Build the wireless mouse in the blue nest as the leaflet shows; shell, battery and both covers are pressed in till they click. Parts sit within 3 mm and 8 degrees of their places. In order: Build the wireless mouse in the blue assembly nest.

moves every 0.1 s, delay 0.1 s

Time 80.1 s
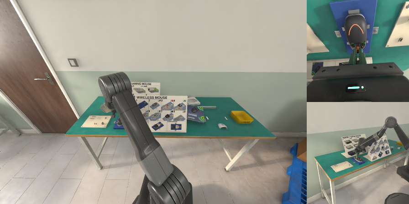C535 R430661428501593537400500502006e464548344 E514534

R501504499
R501503499
hold
hold
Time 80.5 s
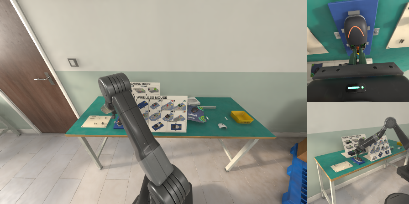C535 R430663428501593537400500502006e464549345 E514534

R500500499500500500514
R500500499500500500507
hold
hold
hold
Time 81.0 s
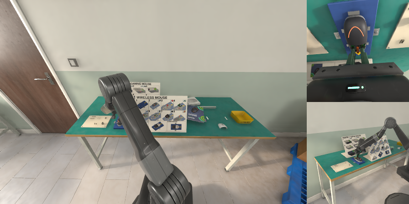C535 R430663428501593537400500502020e463549345 E514534

hold
hold
hold
R501485499
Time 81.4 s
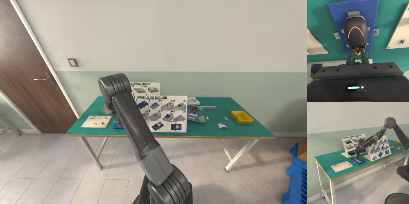C535 R430663428501593537400500502015e463549345 E514534

R503474496500501500540
R514480479498508500540
R525494461496515500540
R530499453496518500540
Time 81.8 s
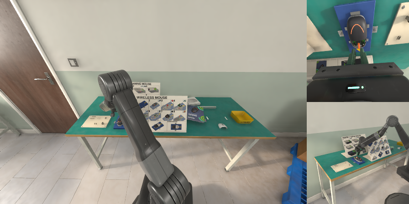C535 R432656424503594535400500508013e466544341 E514534

R531500452496519501540
R530500452496519501521
R531500452495519501500
R535500456495520502500
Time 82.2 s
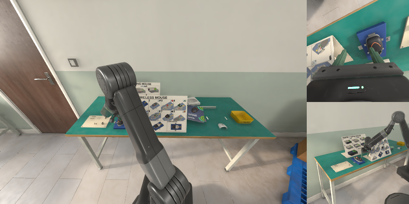C535 R445656404510595528406500535072e472535331 E514534

R540500462495520502500
R546500472495520502500
R551500481496520503500
R553500487496519503500
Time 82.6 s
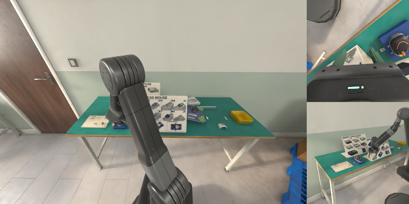C535 R462656388514597517421500561072e481528325 E514534

R554500489497519503500
R554500490497519503500
R553499490497519503500
R553500490497519503500
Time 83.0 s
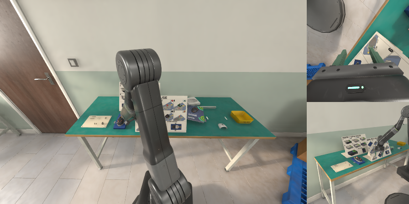C535 R486656382512599509443500582072e492524324 E514534

R553500490498518503500
R553500491498518503500
R553499491499519503500
R553499491499519503500
